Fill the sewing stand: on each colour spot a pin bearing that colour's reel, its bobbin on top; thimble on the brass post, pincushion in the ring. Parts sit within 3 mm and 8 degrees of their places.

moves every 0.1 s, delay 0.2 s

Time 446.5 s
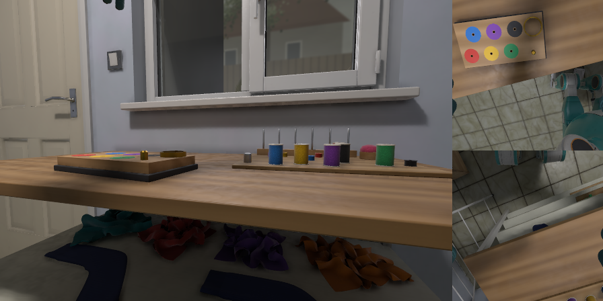C505 R537458268500600499417501556126t500425646i512574647m488574647e603428249 L462436339500600500583500444126t500575645i512426647m488426647e415413295 E534504

hold
R500498500e499504505 L500498500
R499493499e496509514 L499493499e499493499
R499486499e493507518 L499486499e499487499
R500480500e494497511 L500480499e500481499
R500476500e495484502 L500475499e502478498
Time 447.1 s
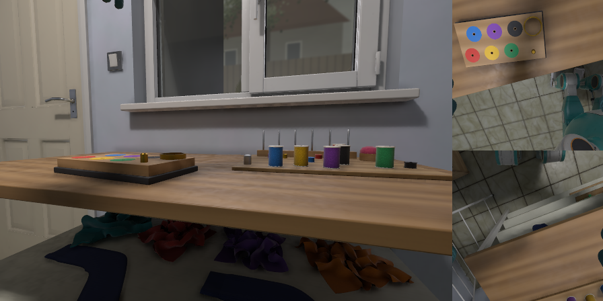C505 R536455268500600499417500555126t500425646i512574647m488574647e602431253 L462433339500600500583500444126t500575645i512426647m488426647e415412294 E534504

R500475499e497478497 L500474499501500500500e502477498
R500475499e498476495 L500475500e502478498
R500478500501500500500e498478495 L500478501e501479498
R500480501e499479496 L500480500e501480498
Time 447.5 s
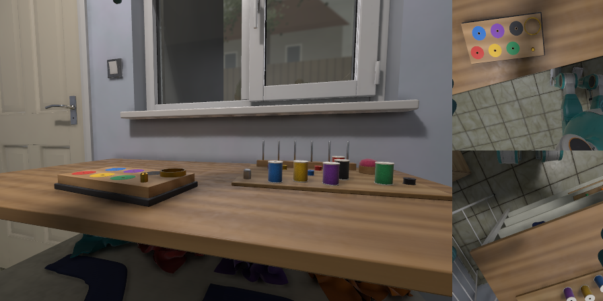C504 R529453270500600499417500556126t500425646i512574647m488574647e593432255 L456431341500600500582500443126t500575645i512426647m488426647e410411297 E534504

R500480500e499479496 L500480500e501480498
R500479500e498479496 L500479500e501480499
R500478500e498478496 L500479500e501479499
R500480500e499479496 L500480500e500480499
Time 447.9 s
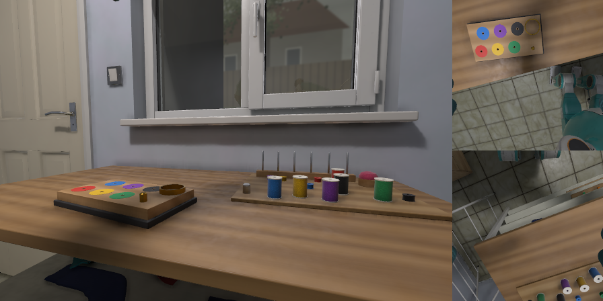C504 R533451268500600500417500555126t500425646i512574647m488574647e597430251 L459429338500600500583500444126t500575645i512426647m488426647e414408293 E534504

R500481500e499480496 L500481500e499480500
R501480500e499479496 L500480501e499479500
R501480500e499479495 L500480501e499479500
R501485500e500481495 L501485501e498480501
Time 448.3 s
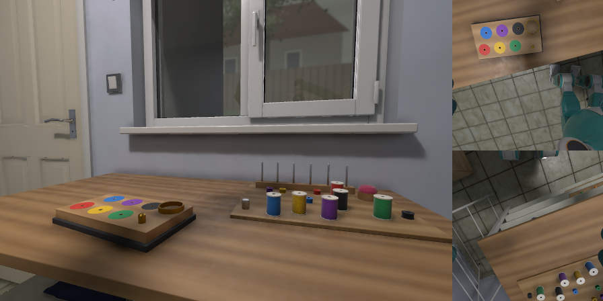C504 R540452268500600500417500556126t500425646i512574647m488574647e602431248 L466430338500600501583501444126t500575645i512426647m488426647e420409293 E534504

R500492501499500500500e501488497 L502492501499500500500e498486502
hold
L500501501
R501500500
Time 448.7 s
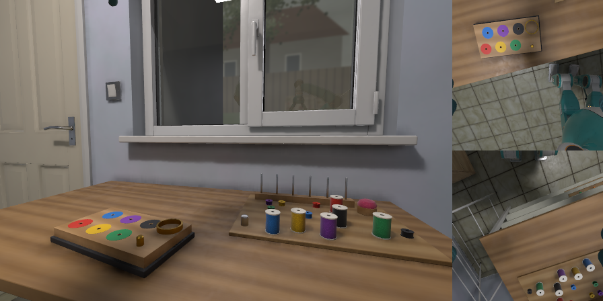C503 R534456267500600499417500556126t500425646i512574647m488574647e597433246 L460434338499600499583500444126t500575645i512426647m488426647e414411292 E534504

hold
hold
B500500501
B501501507
B503502517
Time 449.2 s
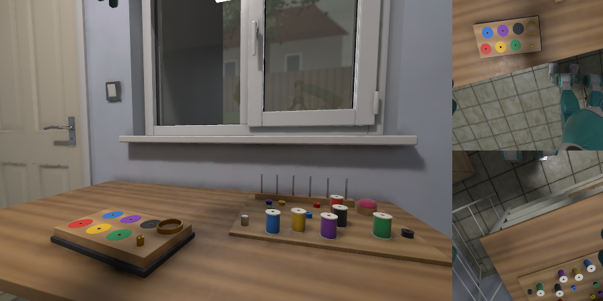C503 R534456267500600499417501556126t500425646i512574647m488574647e597434246 L460434338500600499583500444126t500575645i512426647m488426647e414412292 E534504

B504502527
B506503537
B507505547
B508506556
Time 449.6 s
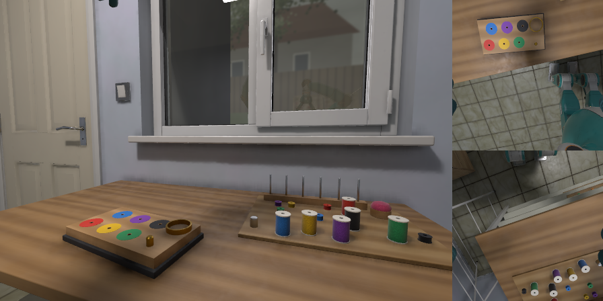C504 R529457266500600499416500554126t500425646i512574647m488574647e592435249 L453435335500600500584500446126t500575645i512426647m488426647e407413288 E534504

B509506563
B511507568
B511507573
B511508577
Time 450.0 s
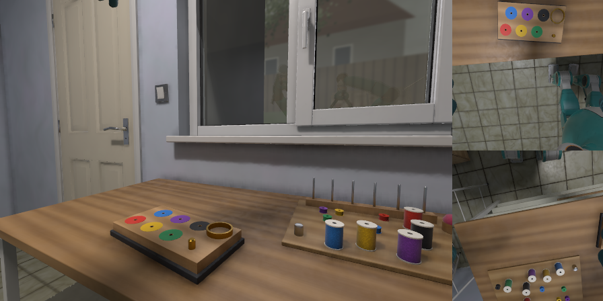C503 R530455271500600499414501551126t500425646i512574647m488574647e593432257 L453433337500600500586500449126t500575645i512426647m488426647e407410288 E534504

B512508580
B512508579
B512508579
B511508577
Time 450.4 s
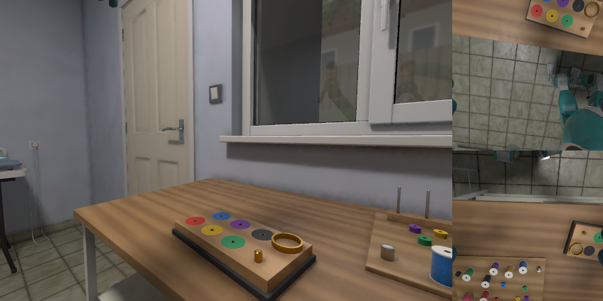C504 R529458271500600499414501551126t500425646i512574647m488574647e592435258 L451436337500600500586500449126t500575645i512426647m488426647e405413287 E534504

B511507573
B510507568
B509506562
B508505555
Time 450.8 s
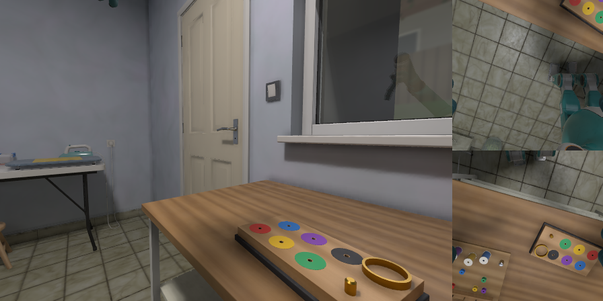C504 R530458270500600499414501551126t500425646i512574647m488574647e593435256 L452436336500600500586500449126t500575645i512426647m488426647e407413286 E534504

B507504546
B506504536
B504503526
B503501516
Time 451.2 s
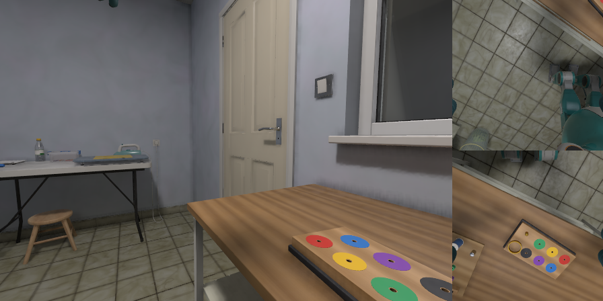C504 R532458269500600499416501554126t500425646i512574647m488574647e595435251 L456436338500600500584500446126t500575645i512426647m488426647e410413291 E534504

hold
hold
hold
hold
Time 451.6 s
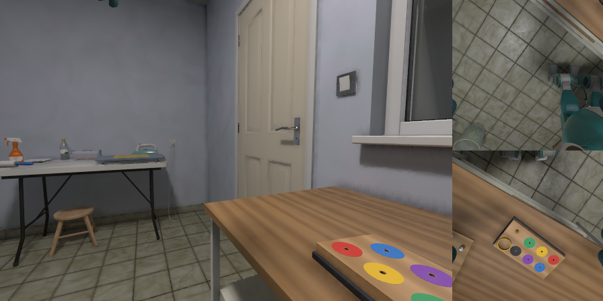C504 R536455268500600499417501555126t500425646i512574647m488574647e599432248 L462433339500600500583500444126t500575645i512426647m488426647e415410293 E534504

hold
hold
hold
E491502
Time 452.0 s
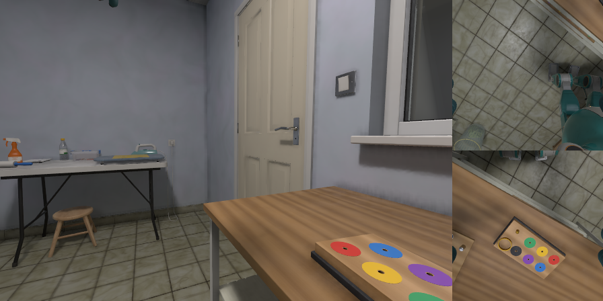C504 R536455268500600499417501555126t500425646i512574647m488574647e598432248 L461433339500600500583500445126t500575645i512426647m488426647e415410293 E534504

E470507
E438514
E405522
E377528
E359533
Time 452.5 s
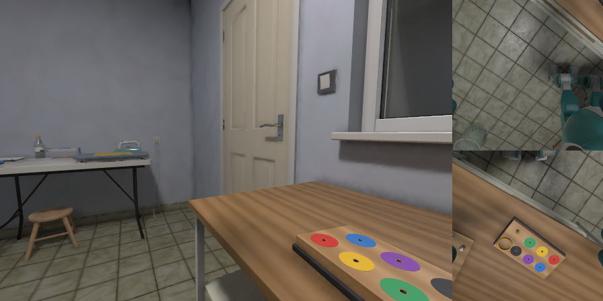C505 R535456268500600499413501550126t500425646i512574647m488574647e600433252 L456434333500600500587500450126t500575645i512426647m488426647e414411285 E525506

E352534
E358533
E374529
E401523
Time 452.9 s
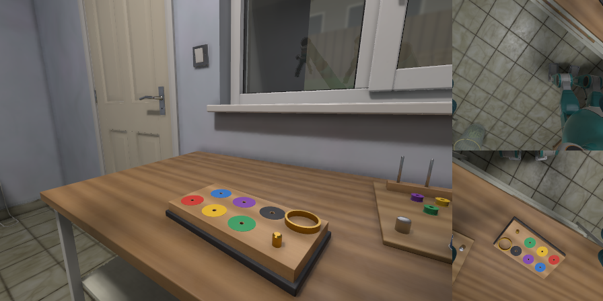C512 R505455276501600499400501500126t500425646i512574647m488574647e568432294 L404433294500600499600500500126t500575645i512426647m488426647e391410231 E491514

E437515
hold
hold
hold
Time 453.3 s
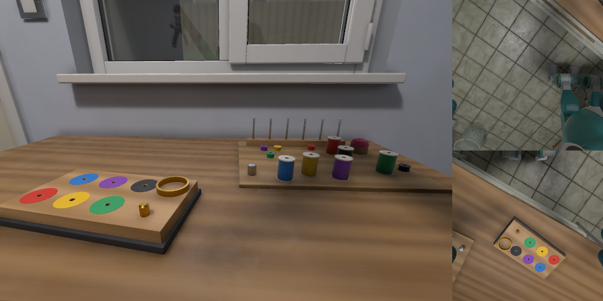C519 R480449277501600500413501450126t500425646i512574647m488574647e526426324 L384427242500600499587500550126t500575645i512426647m488426647e404404180 E467520

hold
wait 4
R498502500499501501500
R496504500497504502500
R494506501495506502500e507502504
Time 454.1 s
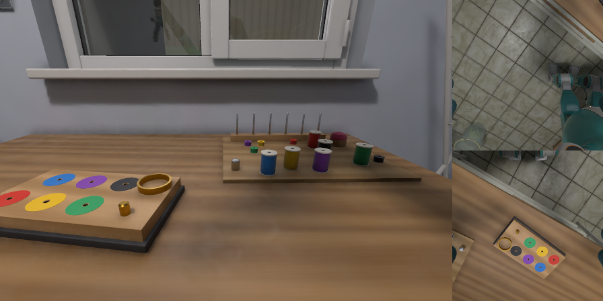C520 R471451270501600500417500445126t500425646i512574647m488574647e515428321 L378429229500600499583500555126t500575645i512426647m488426647e402406169 E466520

R491509501493508503500e510503506
R488511502492509504500e511505507
R485513503490511506500e514508509
R483514505489514507500e516510510
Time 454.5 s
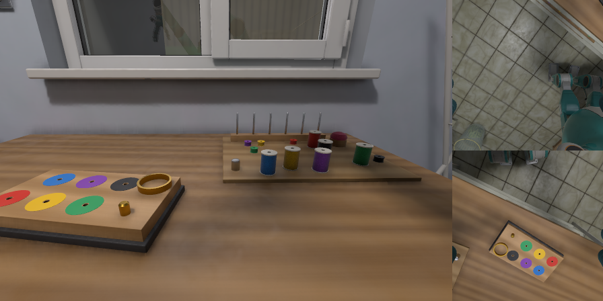C520 R468454270496600492412493454126t500425646i512574647m488574647e519430323 L378428229500600500583500555126t500575645i512426647m488426647e402406169 E466520

R481515507488516507500e518511511
R479515510486517508500e522511511
R477516513485519509500e523513511
R476517517485521509500e526514511
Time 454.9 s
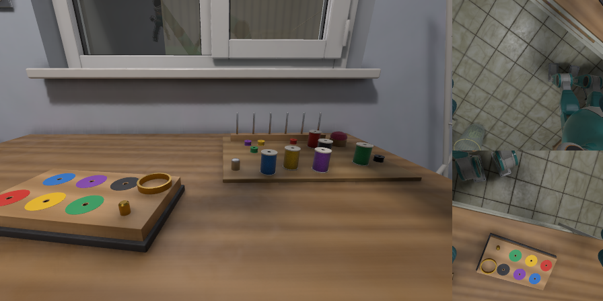C520 R460460272483596477405478476126t500425646i512574647m488574647e527434328 L378428229500600500583500555126t500575645i512426647m488426647e402406169 E466520

R477517520484521509500e530513510
R477518525483522510500e532514509
R479518530483523511500e533516508
R482517534484524512500e534516506
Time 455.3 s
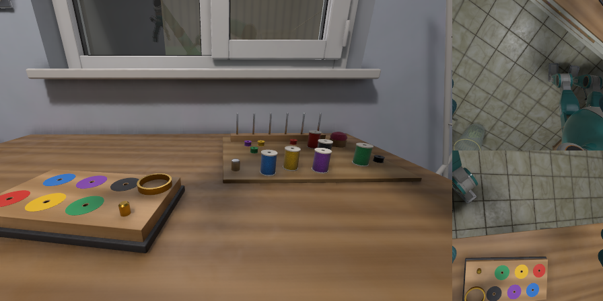C520 R449467280462585464408464513126t500425646i512574647m488574647e538441332 L378429229500600499583500555126t500575645i512426647m488426647e402406169 E466520

R485517538484524512500e535515504
R490517541484524512500e535512501
R495516544484524513500e538511499
R501517546484524513500e537512497
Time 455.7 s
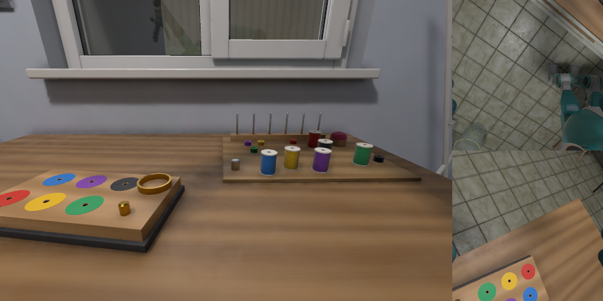C520 R440474295435567464427458554126t500425646i512574647m488574647e553446333 L378428229500600500583500555126t500575645i512426647m488426647e402406169 E466520

R506515547485523513500e536510495
R512515546487522513500e535508493
R517513546488522514500e534506491
R523512544488521514500e532503489
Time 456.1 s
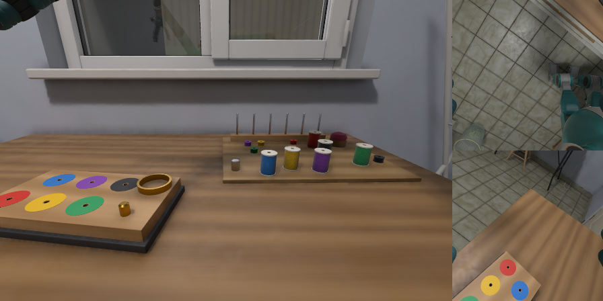C520 R441481316414545478459463584126t500425646i512574647m488574647e568451331 L378429229500600499583500555126t500575645i512426647m488426647e402406169 E466520

R527511541490519513500
R530509538491518513500e528502487
R533508535492517512500
R534506530493515512500
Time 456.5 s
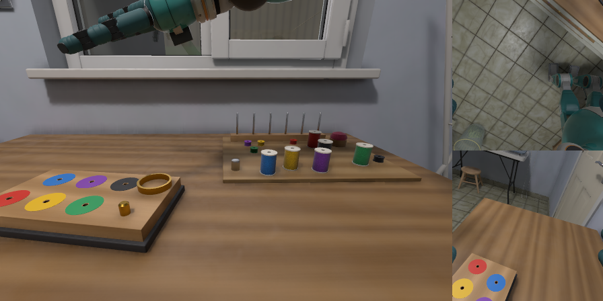C520 R451485336403525501494474596126t500425646i512574647m488574647e582453326 L378429229500600500583500555126t500575645i512426647m488426647e402406169 E466520

R534505527494514511500
R532503523496513510500e518496488
R531502519497511509500e514495489
R527501514497509508500
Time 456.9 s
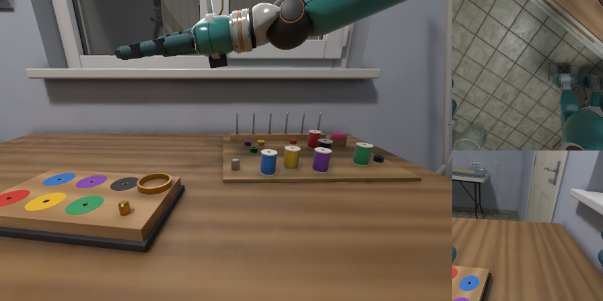C520 R466487349403509521520485597126t500425646i512574647m488574647e591452320 L378428229500600500583500555126t500575645i512426647m488426647e402406169 E466520

R524502511497508507500
R520501509498506505500
R515501507499505504500
R510500504
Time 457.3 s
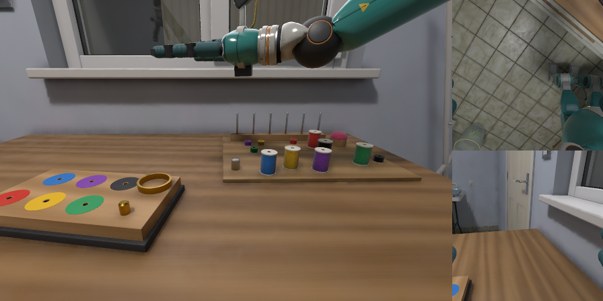C520 R478488355406499534534492594126t500425646i512574647m488574647e596452316 L378428229500600500583500555126t500575645i512426647m488426647e402406169 E466520

R505500502500501501500
hold
hold
hold
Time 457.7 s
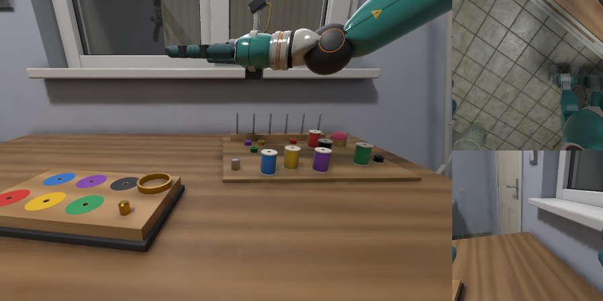C520 R482488357407497538538494592126t500425646i512574647m488574647e597451315 L378428229500600499583500555126t500575645i512426647m488426647e402406169 E466520

R509503502500502500500t500507500i500493500m500493500
R520507505499504500500t500512500i500488500m500488500
R527510508499505500500t500511500i500489500m500489500
R530510509499505500500t500509499i500490499m500490499
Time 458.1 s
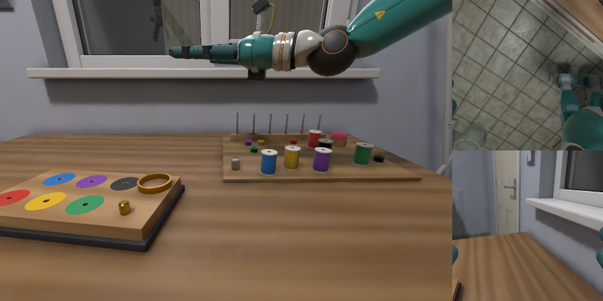C520 R486489358409497541541494591118t500432646i512567647m488567647e599451314 L378428229500600499583500555126t500575645i512426647m488426647e402406169 E466520

R530510509499505500500t500507500i500489500m500489500
R530510509499505500500t500506500i500489500m500489500
R530510508499505500500t500506500i500488500m500488500
R530511509499505500500t500507500i500489500m500489500
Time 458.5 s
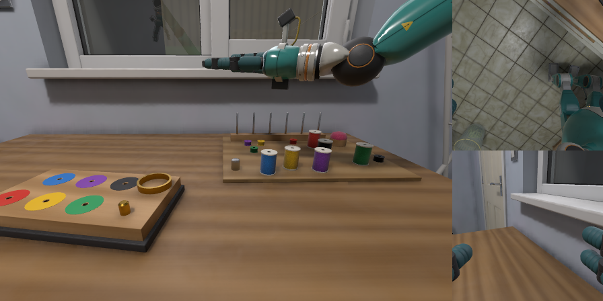C520 R499493362412497547547495588094t500442646i512553647m488553647e604449309 L378428229500600499583500555126t500575645i512426647m488426647e402406169 E466520

R530510509499505500500t500507500i500489500m500489500
R530510509499505500500t500508500i500488500m500488500
R530510509500505499500t500509500i500488500m500488500
R530510509499505499500t500509500i500488500m500488500
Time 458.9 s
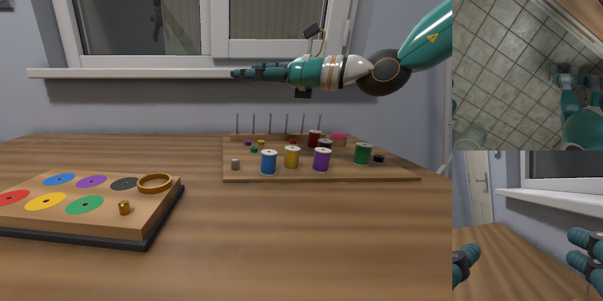C520 R512498366416498554554497584073t500450646i512540647m488540647e606447305 L378428229500600499583500555126t500575645i512426647m488426647e402406169 E466520

R530510509499505500500t500509500i500488500m500488500
R530510509499505500500t500510500i500488500m500488500
R530511509499505500500t500512500i500487500m500487500
R531511509499506500500t500512500i500494500m500494500
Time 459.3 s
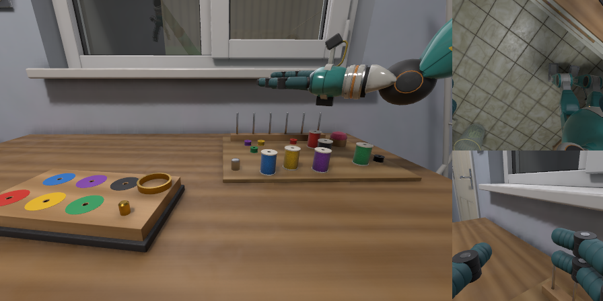C520 R526502370420499560560497580048t500461646i512526647m488526647e608445302 L378428229500600499583500555126t500575645i512426647m488426647e402406169 E466520

R530510509500506500500t500513500i500494500m500494500
R530509509499505500500t500513500
R530510509499505500500t500503499i500496499m500496499
R530510509499506500500t500509496i500491497m500491497
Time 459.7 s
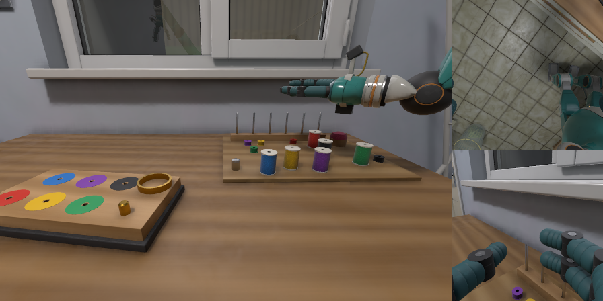C520 R539507374425500566566498575024t500477646i512518647m488518647e608445301 L378428229500600499583500555126t500575645i512426647m488426647e402406169 E466520

R529511509499507500500t500503499i500498499m500498499
R529511510499507500500t500510497i500494498m500494498
R529511511499508500500t500513496i500492497m500492497
R528511511499509500500t500499502i500504502m500504502
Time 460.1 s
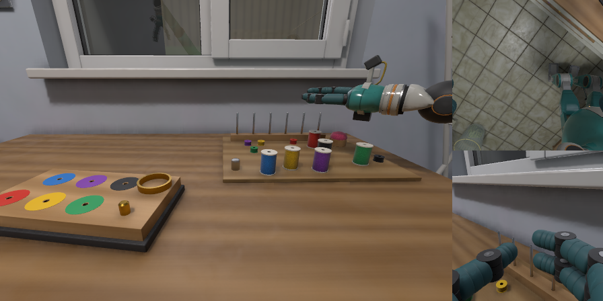C520 R552512378432501573573499568012t500483644i512512645m488512645e608446302 L378428229500600500583500555126t500575645i512426647m488426647e402406169 E466520

R527512511498508500500t500495503i500506502m500506502
R526513512499506500500
R525514514500504500500
R523516515
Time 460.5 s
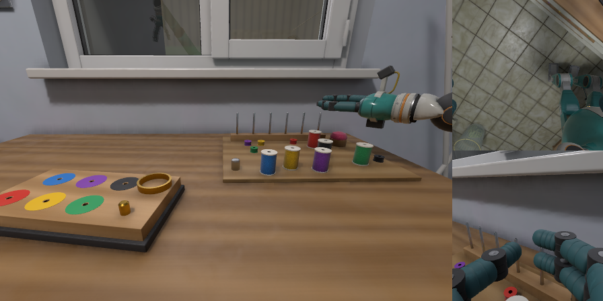C520 R565517383440502580580500560014t500484645i512515646m488515646e608448304 L378428229500600500583500555126t500575645i512426647m488426647e402406169 E466520

R515516517
R506515516e491515514
R501509511
hold
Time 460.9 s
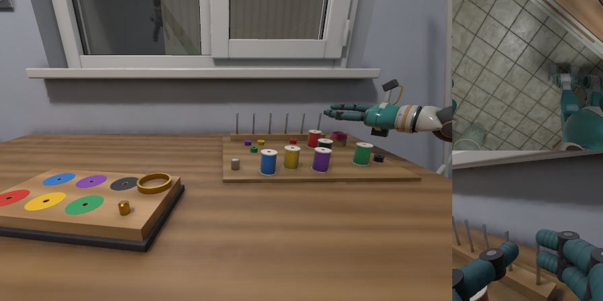C520 R571524390441502581581500559015t500483645i512516646m488515646e605455309 L378428229500600500583500555126t500575645i512426647m488426647e402406169 E466520

hold
hold
hold
hold
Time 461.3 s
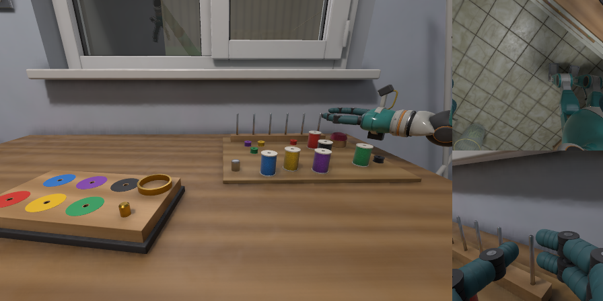C520 R571525391441502581581500559015t500483645i512516646m488516646e604456310 L378429229500600499583500555126t500575645i512426647m488426647e402406169 E466520

R498504506
R495507512499500500500
R493508514
R493506512
R495504507
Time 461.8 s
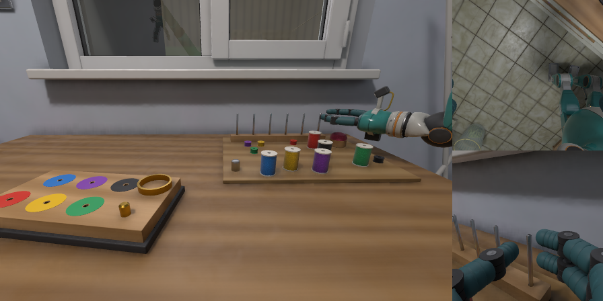C520 R570527395441503581581501559015t500483645i512516646m488516646e602459313 L378429229500600499583500555126t500575645i512426647m488426647e402406169 E466520

hold
hold
hold
Rt500504500i500496500m500496500
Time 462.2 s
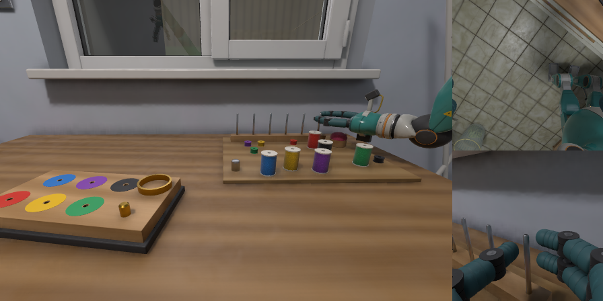C520 R568528397441503581581501559015t500483645i512516646m488516646e601461314 L378429229500600499583500555126t500575645i512426647m488426647e402406169 E466520

hold
Rt500504500i500496500m500496500
Rt500501500i500499500m500499500
Rt500505498i500496499m500496499
Rt500501500i500499500m500499500
Rt500506498i500495499m500495499
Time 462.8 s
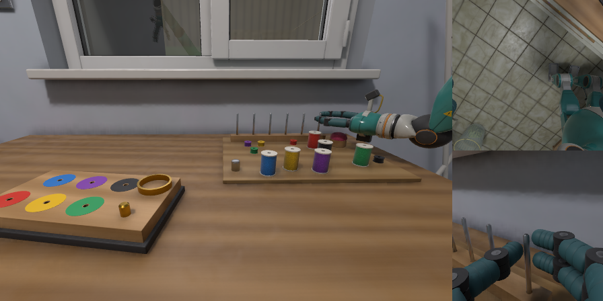C520 R568528397441503581581501559007t500487645i512512646m488512646e601461314 L378429229500600499583500555126t500575645i512426647m488426647e402406169 E466520

Rt500510496i500492497m500493497
Rt500511495i500491496m500491496
hold
Rt500509496i500493497m500493497
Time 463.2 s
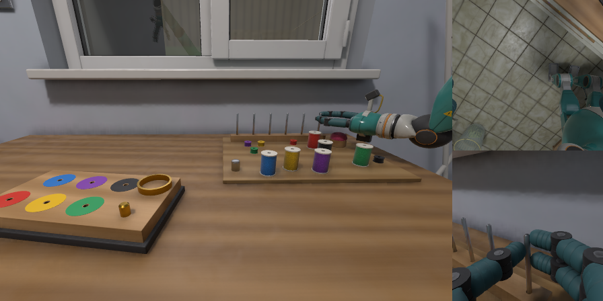C520 R568528397441503581581501559001t500491644i512509646m488509646e601461314 L378429229500600499583500555126t500575645i512426647m488426647e402406169 E466520

Rt500508497
Rm500494498
Ri500494498
hold
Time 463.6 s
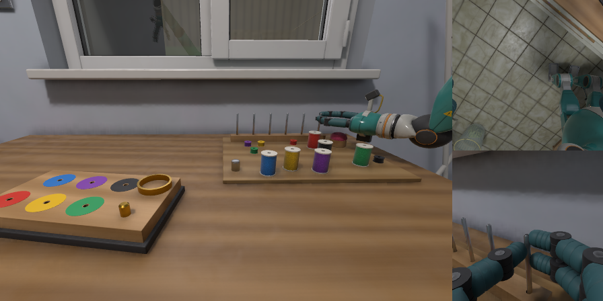C520 R568528397441503581581501559001t500491644i512509646m488509646e601461314 L378429229500600499583500555126t500575645i512426647m488426647e402406169 E466520

R500499500i500493497m500493497
R500494500t500510495i500491496m500491496
R499486499
R495479497501500499500t500511495i500490496
